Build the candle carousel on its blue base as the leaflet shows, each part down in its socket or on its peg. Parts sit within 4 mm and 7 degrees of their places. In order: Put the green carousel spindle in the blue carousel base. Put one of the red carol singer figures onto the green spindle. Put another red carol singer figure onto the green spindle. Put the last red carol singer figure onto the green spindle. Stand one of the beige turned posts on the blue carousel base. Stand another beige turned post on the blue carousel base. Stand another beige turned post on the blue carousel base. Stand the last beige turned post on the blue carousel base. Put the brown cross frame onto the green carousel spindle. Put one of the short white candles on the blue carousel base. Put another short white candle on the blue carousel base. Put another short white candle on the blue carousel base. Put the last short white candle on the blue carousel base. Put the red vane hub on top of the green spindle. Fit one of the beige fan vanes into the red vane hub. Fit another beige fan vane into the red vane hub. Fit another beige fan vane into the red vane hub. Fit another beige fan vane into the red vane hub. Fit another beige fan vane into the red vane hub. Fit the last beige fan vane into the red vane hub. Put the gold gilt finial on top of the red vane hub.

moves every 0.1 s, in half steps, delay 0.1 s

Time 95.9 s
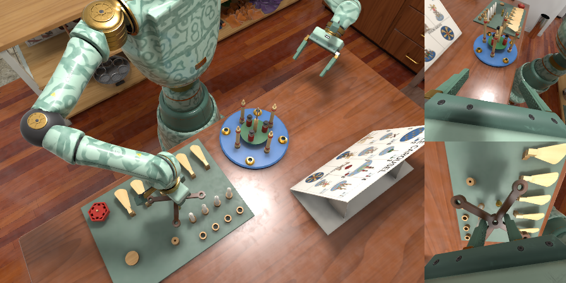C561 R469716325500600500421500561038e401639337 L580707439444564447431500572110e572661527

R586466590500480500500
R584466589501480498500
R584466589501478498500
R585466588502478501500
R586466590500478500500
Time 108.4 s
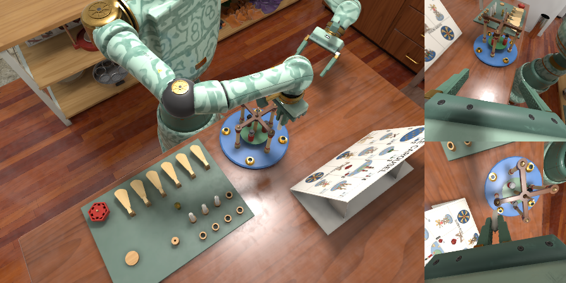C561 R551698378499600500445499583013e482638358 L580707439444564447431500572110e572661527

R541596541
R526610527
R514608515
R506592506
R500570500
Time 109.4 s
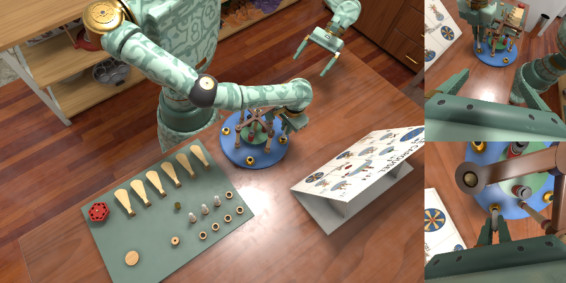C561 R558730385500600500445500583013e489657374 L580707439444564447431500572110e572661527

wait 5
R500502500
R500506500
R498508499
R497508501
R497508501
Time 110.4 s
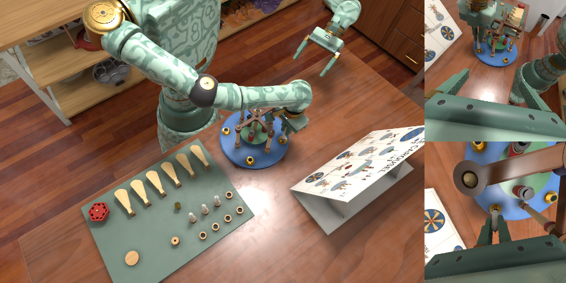C561 R558732385500600500445500583013e489657375 L580707439444564447431500572110e572661527

R499508502
R500508500
R500508500
R500508500
R500508500
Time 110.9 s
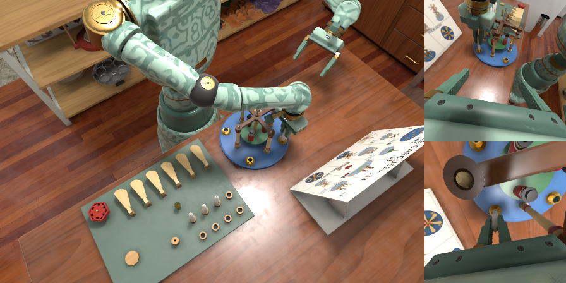C561 R558734385500600501445500583013e489659376 L580707439444564447431500572110e572661527

R500508500
R500508500
R500508500
hold
hold
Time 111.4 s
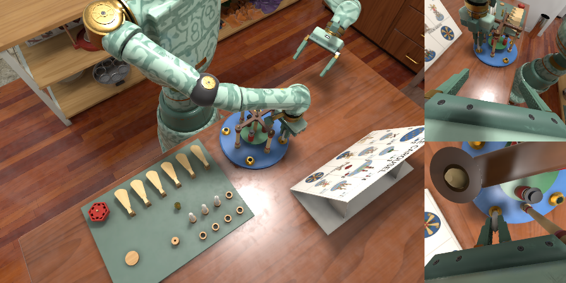C561 R558736385500600501445499583013e489660378 L580707439444564447431500572110e572661527

R497500501500500500513
hold
R500500500
hold
hold
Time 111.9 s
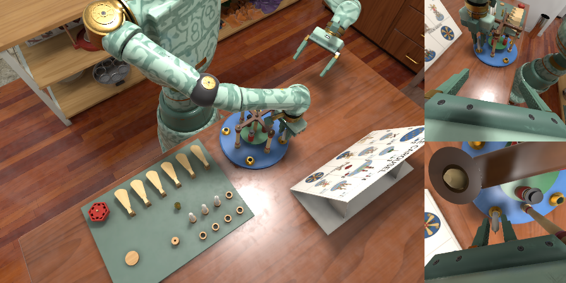C561 R558736385500600501445499583026e489660378 L580707439444564447431500572110e572661527

hold
R498488499
R498474499
R500460500
R500444500e496478479
R495422497
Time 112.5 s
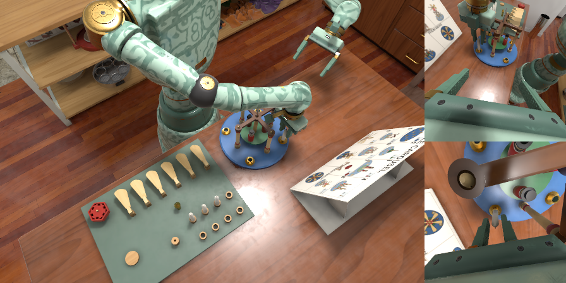C561 R558730385500600500445500583026e488656374 L580707439444564447431500572110e572661527

R488406488
R471404471
R453412454
R430438433
R415468420
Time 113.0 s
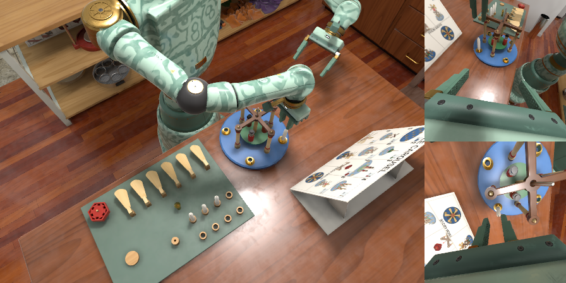C561 R551707377501600500445500583026e478643356 L580707439444563447431500572110e572661527

R408496413
R406518412502500501508
R408532413e405518448
R409538414
R409540414
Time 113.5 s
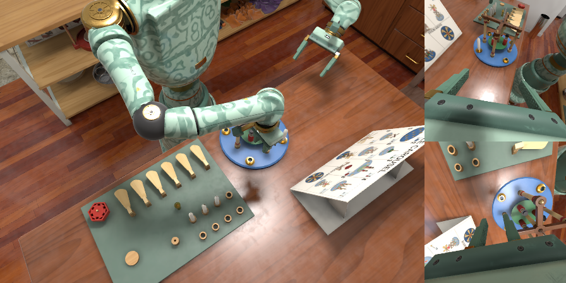C561 R526709354501600501445500583034e453645340 L580707439444564447431500572110e572661527

R410540416
R409540418
R412538420
R422538428499500502500
R436538439
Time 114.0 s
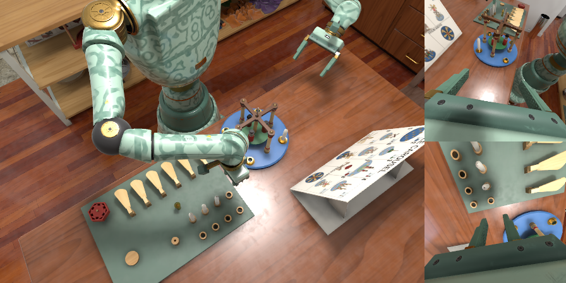C561 R503720332500600501445499583034e431647335 L580707439444564447431500572110e572661527

R458534461
R479526481
R491516492
hold
hold
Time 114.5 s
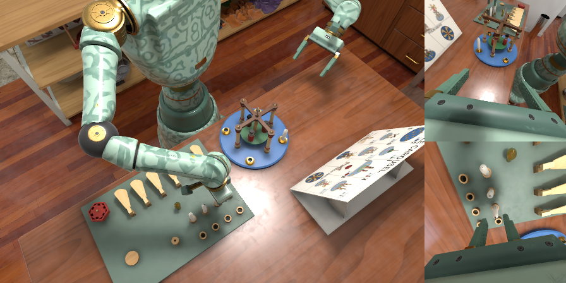C561 R495727324500600501445499583034e427649335 L580707439444564447431500572110e572661527

hold
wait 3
R499514502
R498530503
R498540503
R499542502
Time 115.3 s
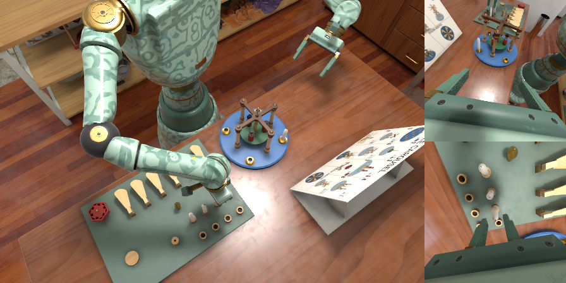C561 R495732325500600501445499583034e428652336 L580707439444564447431500572110e572661527

R499538502
R500528500
R500516500
hold
hold
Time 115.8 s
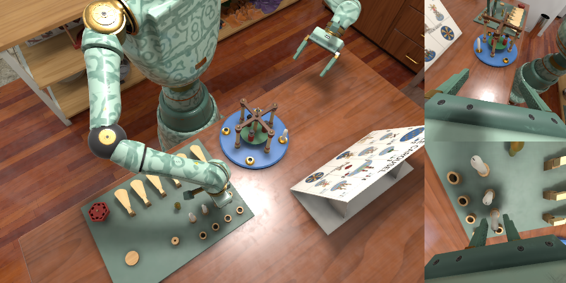C561 R495739325500600501445499583034e430655337 L580707439444564447431500572110e572661527

R499498502500500500466
hold
hold
hold
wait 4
R498490499
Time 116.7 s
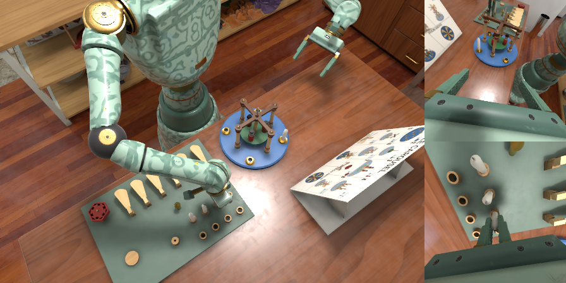C561 R495739325500600501445499583013e430655337 L580707439444564447431500572110e572661527

R498480499
R500468500
R501456503
R502434508
R508412518500500500500
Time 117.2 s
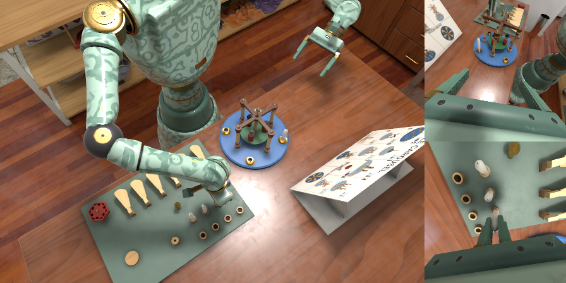C561 R495731325500600501445500583013e427650336 L580707439444564447431500572110e572661527

R518400541
R531398565
R540410586
R545424601
R549436610
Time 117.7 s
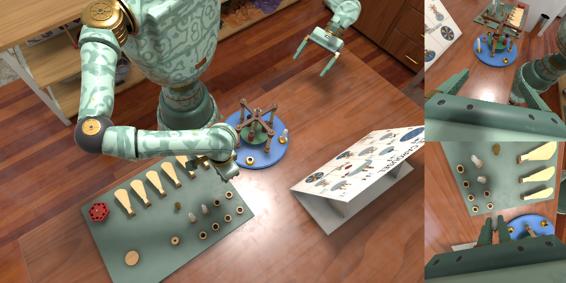C561 R502706341500600500445500583013e432640334 L580707439444564447431500572110e572661527

R552442612
R552444612
R551444614
R548448615
R551452614e590490537
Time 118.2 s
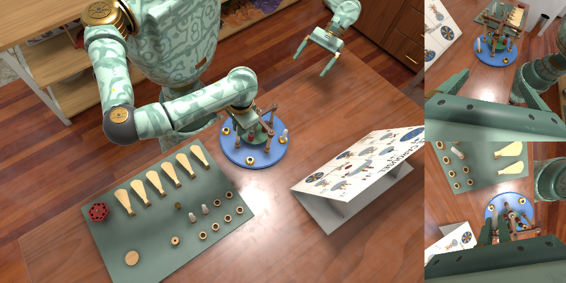C561 R514692368499600500445500583013e449636337 L580707439444564447431500572110e572661527

R552464617
R552480619
R552510617
R549540610
R539576591
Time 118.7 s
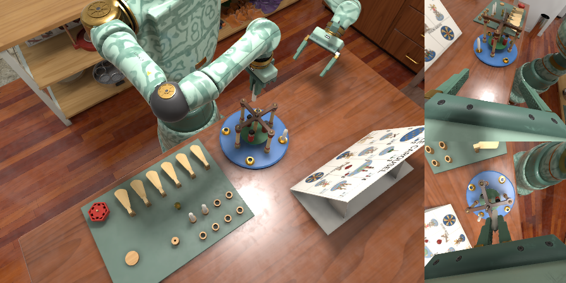C561 R530687402499600499445500583013e479636355 L580707439444564447431500572110e572661527

R529602568
R521620547e518584543
R514626531e505588538
R506614517
R500598507
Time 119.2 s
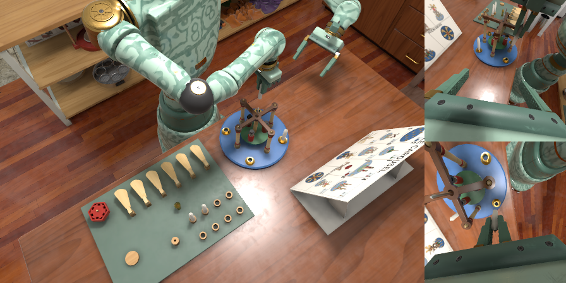C561 R536713416499600500445499583013e485652366 L580707439444564447431500572110e572661527

R497576501
R498552499
R498528499
hold
hold
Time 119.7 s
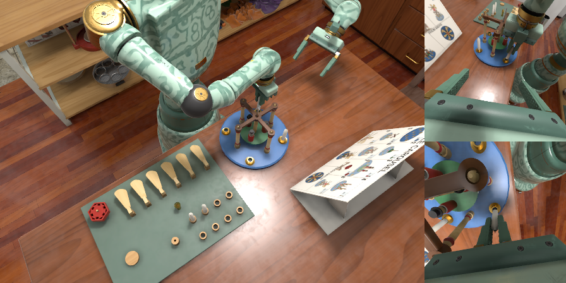C561 R537730418500600500445500583013e483662370 L580707439444564447431500572110e572661527

hold
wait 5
R500502500
R500506500
R500508500
R498510499
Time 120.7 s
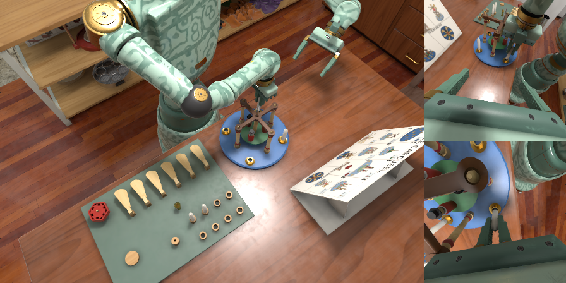C561 R537731417500600500445500583013e483663370 L580707439444564447431500572110e572661527

R498510499
R498510499
R500510500
R500512500
R500510500
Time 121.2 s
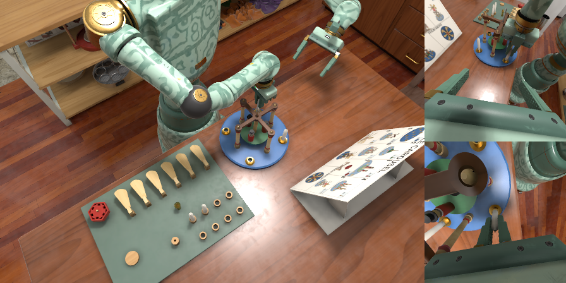C561 R536734417499600500445500583013e483664371 L580707439444564447431500572110e572661527

R500510500
R499508502
hold
R500500500
hold
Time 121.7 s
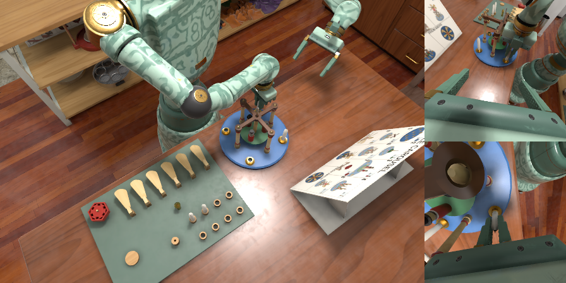C561 R536736417499600500445500583013e483665372 L580707439444564447431500572110e572661527

hold
R500498500500500500513
hold
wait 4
R499490502
R499476502
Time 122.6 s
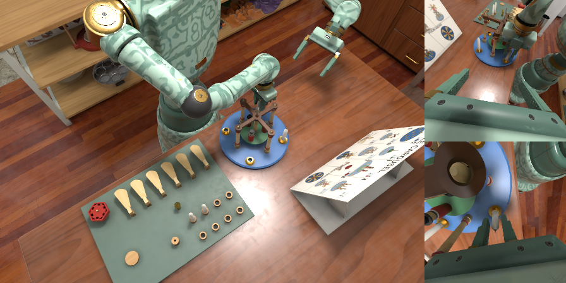C561 R537736417499600500445499583026e483665372 L580707439444564447431500572110e572661527

R500460500
R499444497
R496420495
R494398490e501446470
R485388470e490440457
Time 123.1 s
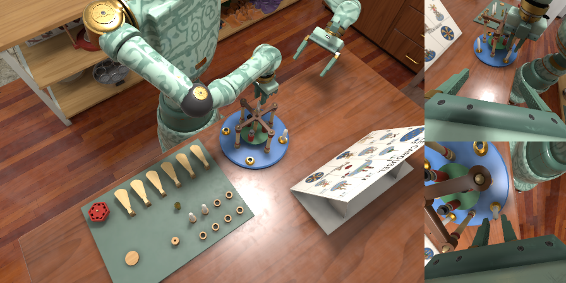C561 R536720417500600500445500583026e484655366 L580707439444564447431500572110e572661527

R473390447
R458410422
R449434402
R441464388
R438488382
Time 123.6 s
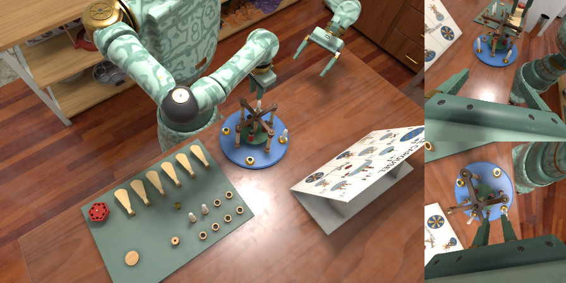C561 R526697398500600500445500583026e469641348 L580707439444563447431500572110e572661527

R438506382e396498441
R438518382500500500508
R438528382
R437532383
R438534384
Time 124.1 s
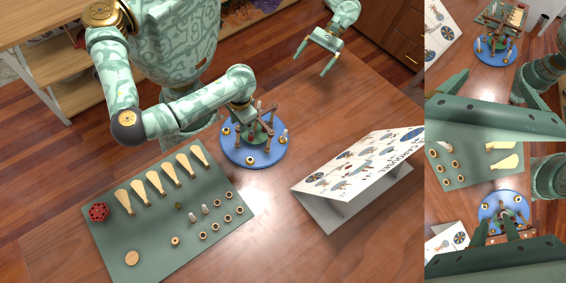C561 R512700369501600501445500583034e446641337 L580707439444564447431500572110e572661527

R437534383
R438532384
R440532385
R439538387
R442546394
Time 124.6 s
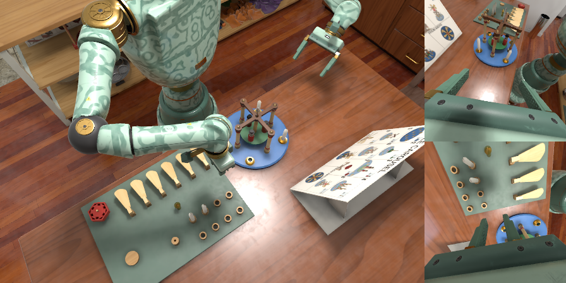C561 R494710335501600501445499583034e421642334 L580707439444564447431500572110e572661527

R453558414
R468566444
R483560469
R494542490
R500522500
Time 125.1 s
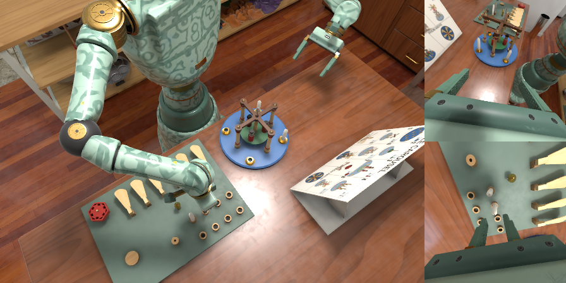C561 R485726318500600501445499583034e418647335 L580707439444564447431500572110e572661527

hold
hold
hold
hold
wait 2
R500514500
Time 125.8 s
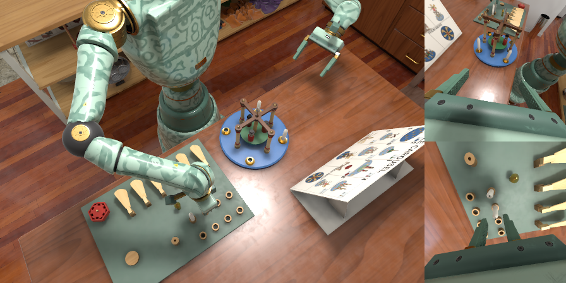C561 R485727318501600501445500583034e418647335 L580707439444564447431500572110e572661527

R499530502499500502500
R499540502
R499542502
R497538501
R500528500
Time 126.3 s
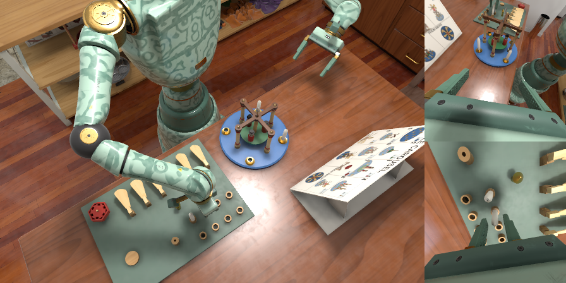C561 R485737318500600501445499583034e421652336 L580707439444564447431500572110e572661527

R500516500
hold
hold
R499498502500500500466
hold
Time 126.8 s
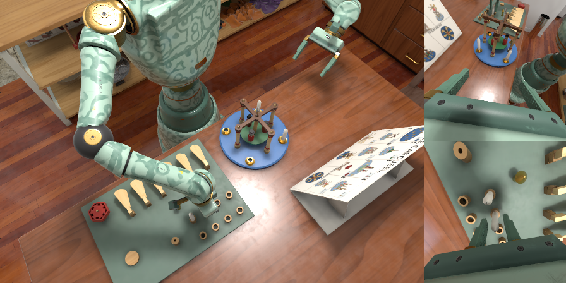C561 R485739318500600500445500583034e422653336 L580707439444564447431500572110e572661527

hold
hold
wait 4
R498492499
R498482499
R500468500
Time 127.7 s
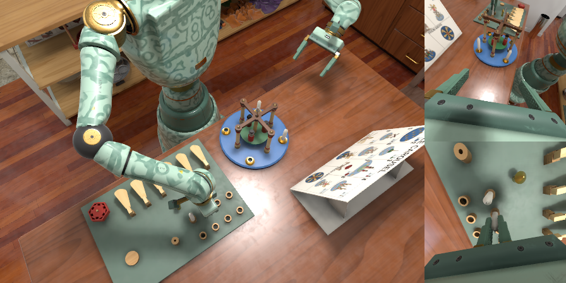C561 R485738318500600500445500583013e421652336 L580707439444564447431500572110e572661527

R502458504
R515460518
R532466535
R557478561
R576486584
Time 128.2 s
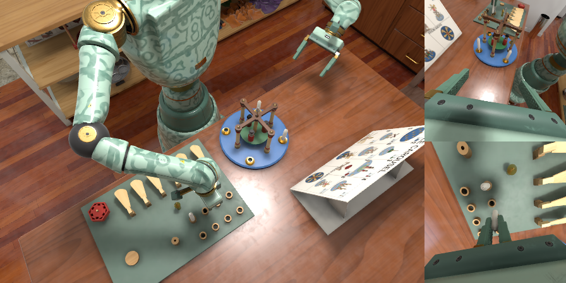C561 R491729325500600500445500583013e424649335 L580707439444564447431500572110e572661527

R586492598
R588494599
R590496600
R586496598501500498500
R576498587
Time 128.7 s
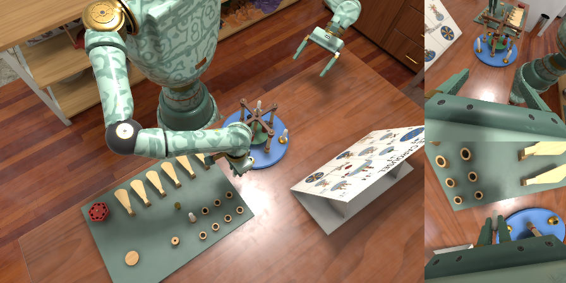C561 R515727351499600500445499583013e446653339 L580707439444564447431500572110e572661527

R566504576
R544514552
R524518530
R509512512
hold
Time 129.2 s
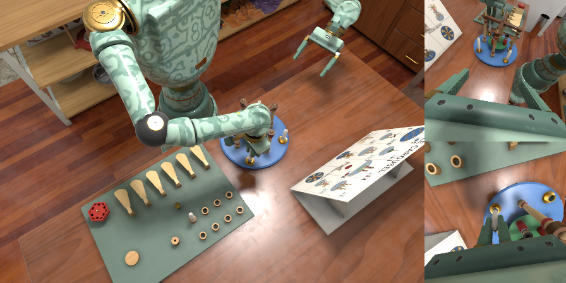C561 R526730364500600501445499583013e458656345 L580707439444564447431500572110e572661527

hold
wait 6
R500502500
R498506499
R497508501
R497508501497500501500
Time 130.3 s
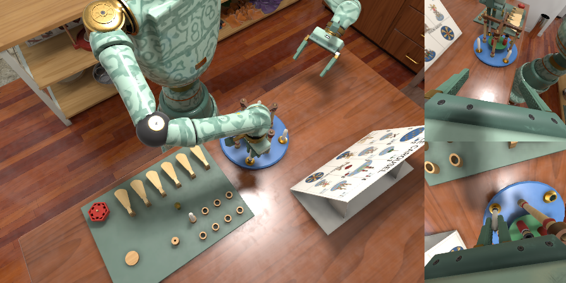C561 R526731364500600501445499583013e458657345 L580707439444564447431500572110e572661527

R500508500
R500508500500500500500
R500508500
R500508500
R499508502
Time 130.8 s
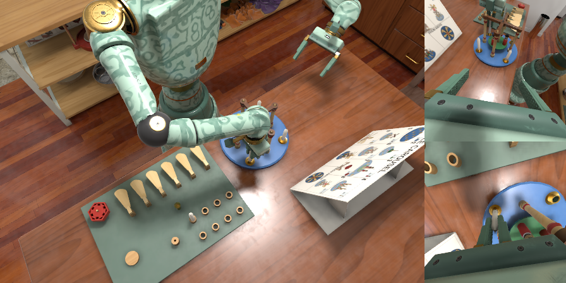C561 R525733363499600500445500583013e458658346 L580707439444564447431500572110e572661527

R499508502
R500508500
R500508500
R499506502
hold
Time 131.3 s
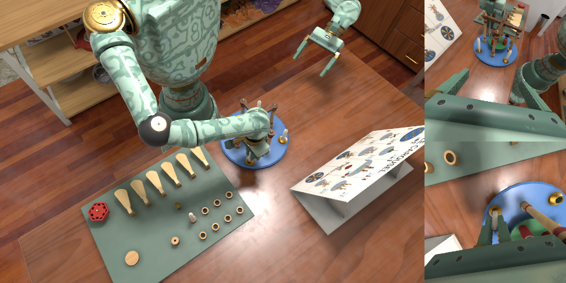C561 R526736364500600500445500583013e459659347 L580707439444564447431500572110e572661527

hold
R500500500500500500513
hold
hold
hold
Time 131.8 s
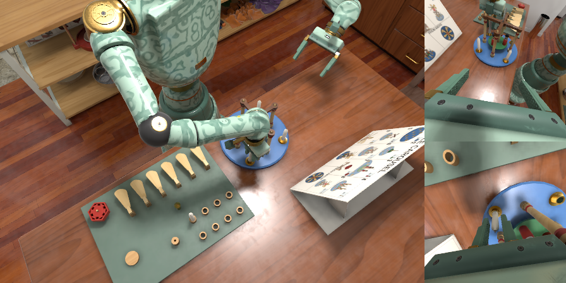C561 R526736364500600500445500583026e459659347 L580707439444564447431500572110e572661527

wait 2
R498488499
R498474499
R500460500
R498450499
R485452486
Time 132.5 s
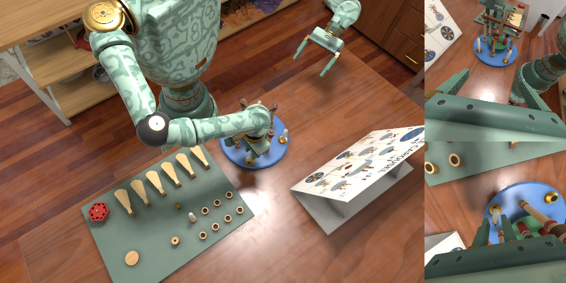C561 R525729363500600500445500583026e458655345 L580707439444564447431500572110e572661527

R468464467
R445480444
R425492423
R413498411
R408500408502500501508
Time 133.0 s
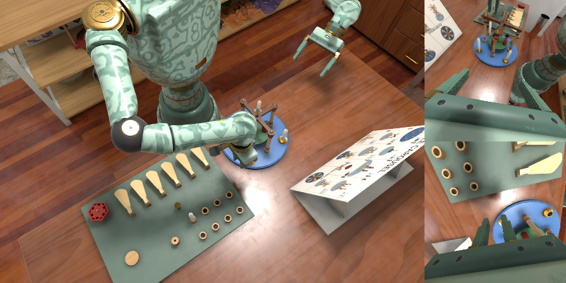C561 R509724347500600500445500583026e440649337 L580707439444564447431500572110e572661527

R408500408
R407500406
R409498407
R411500410
R420504420
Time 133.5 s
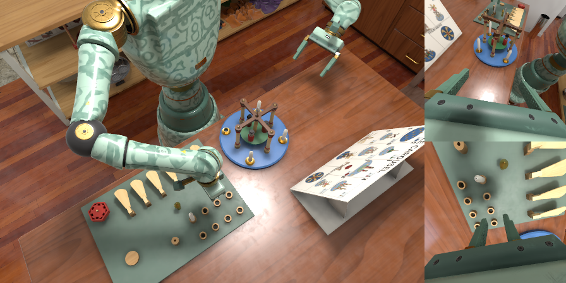C561 R488724324500600501445499583034e422646335 L580707439444564447431500572110e572661527

R431508431
R455514455
R476518474
R490512489
R497504498
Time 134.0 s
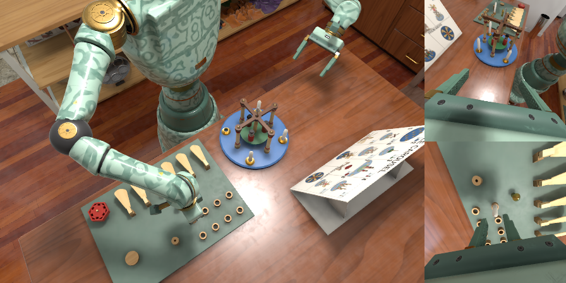C561 R475727311500600501445499583034e412645335 L580707439444564447431500572110e572661527

hold
hold
hold
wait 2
R499514502
R499530502
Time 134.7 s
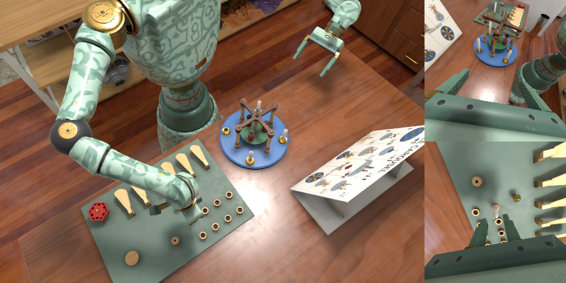C561 R474729311500600501445499583034e412646335 L580707439444564447431500572110e572661527

R499540502
R499542502
R497538501
R498530499
R500516500
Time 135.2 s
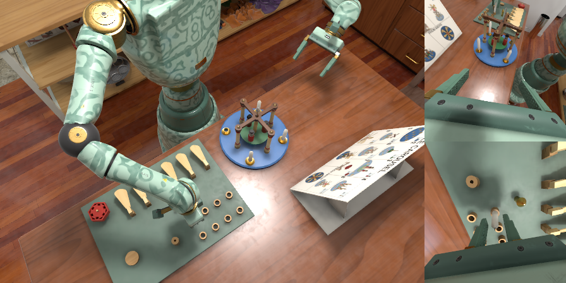C561 R474738311500600501445499583034e415650336 L580707439444564447431500572110e572661527

hold
hold
R499498502498500499466
hold
hold
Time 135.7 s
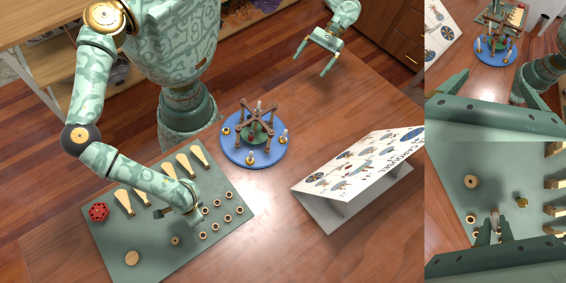C561 R474739311500600500445500583013e415651336 L580707439444564447431500572110e572661527

hold
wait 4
R500492500
R500482500
R498468499
R501458503
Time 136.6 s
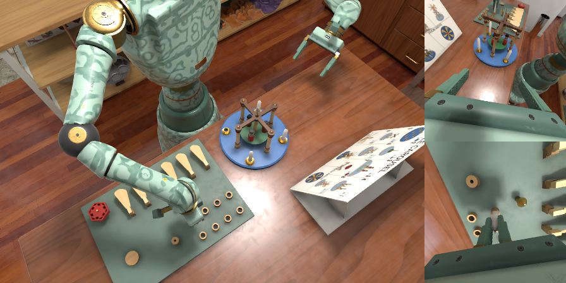C561 R474736311500600500445500583013e414649336 L580707439444564447431500572110e572661527

R505450515
R511448532
R522460562
R532476591
R538488609503500499500
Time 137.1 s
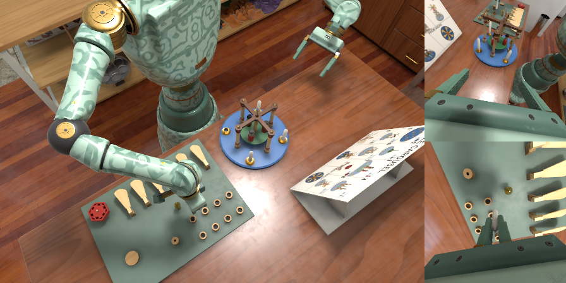C561 R479725324500600500445500583013e411645335 L580707439444564447431500572110e572661527

R539494614
R540498617
R542498618
R542496618
R540496617
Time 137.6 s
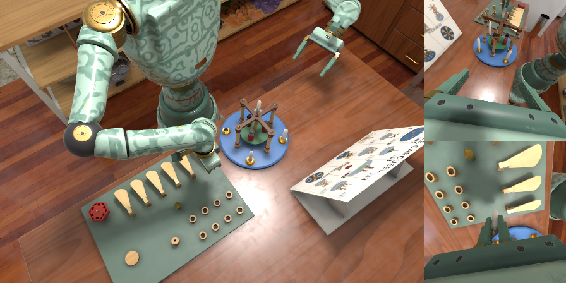C561 R490724355500600500445500583013e422649335 L580707439444564447431500572110e572661527

R539498614
R541498615
R541496615
R537500610
R532512596
